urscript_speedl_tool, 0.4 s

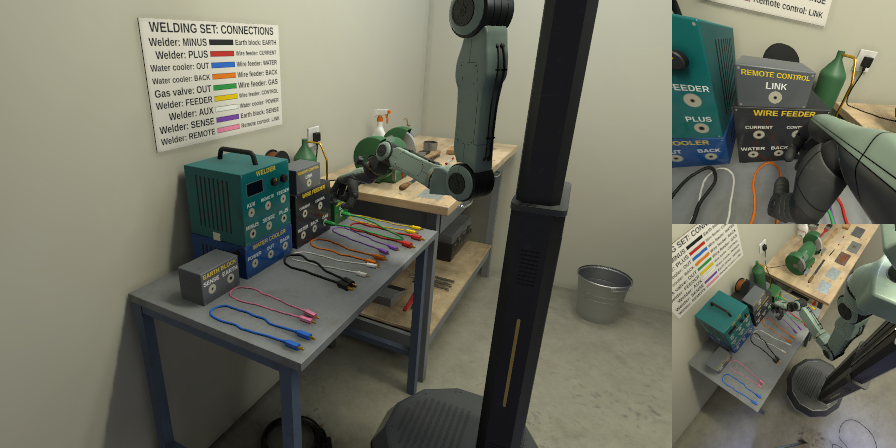R 10 528 1500, -36 90 -23, -54 0 84, 15, tips 22 33 129, 23 80 130, 8 52 90, -13 49 79. Base. Camera 1480, 0 37 93, 100 0 0

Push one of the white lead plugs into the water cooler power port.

speedl(in_tool([0.027, -0.045, 0.013, 0.48, 0.00, -1.01]), a=5)
rq_move(222)
set_thumb([0.000, 0.000, 0.000])
set_index([0.000, 0.000, 0.000])
set_middle([0.000, 0.000, 0.000])
set_ring([0.000, 0.000, 0.000])
set_base([0.000, 0.000, 0.000])
